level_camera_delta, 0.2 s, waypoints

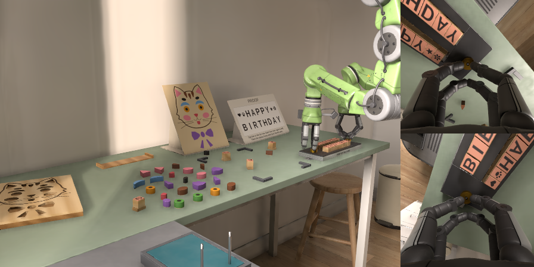R 606 367 1590, 0 100 3, -95 -1 31, 9, tips 16 -12 144, 18 13 144, -18 5 142, -18 -5 141. L 400 367 1417, -3 100 1, -17 1 -99, 10, tips 19 12 144, 18 -14 145, -18 -5 142, -18 5 142. Base. Camera 1170, 0 22 98, 100 0 0

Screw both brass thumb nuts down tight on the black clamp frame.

R503508499500510499491t502520490i500470482m500480488r500521487 L502509500499511501490t499480489i500531482m500521488r500479488
